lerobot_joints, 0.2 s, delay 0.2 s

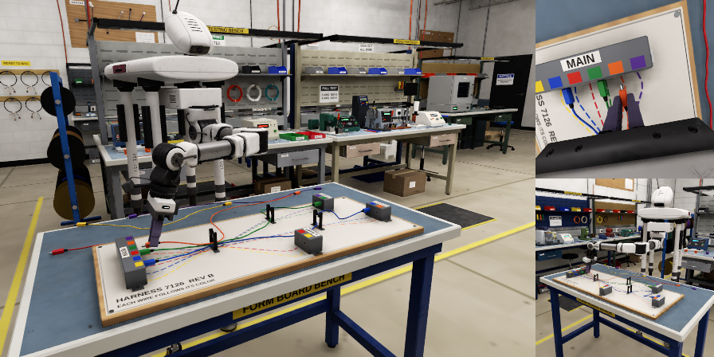R joints 0 90 89 83 85 77 22, 664 -448 55, -6 -26 -96, -97 26 -1, 11. Torso joints 614. Base. Camera 1488 -805 437, -71 66 -25, 68 73 -1
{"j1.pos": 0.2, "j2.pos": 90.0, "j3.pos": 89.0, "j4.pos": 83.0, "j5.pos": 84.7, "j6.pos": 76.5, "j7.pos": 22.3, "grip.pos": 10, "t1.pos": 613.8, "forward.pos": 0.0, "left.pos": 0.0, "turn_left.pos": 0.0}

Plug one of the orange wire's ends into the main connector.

{"j1.pos": 3.1, "j2.pos": 89.9, "j3.pos": 89.3, "j4.pos": 80.6, "j5.pos": 84.9, "j6.pos": 76.2, "j7.pos": 21.9, "grip.pos": 0, "t1.pos": 613.8, "forward.pos": 0.0, "left.pos": 0.0, "turn_left.pos": 0.0}
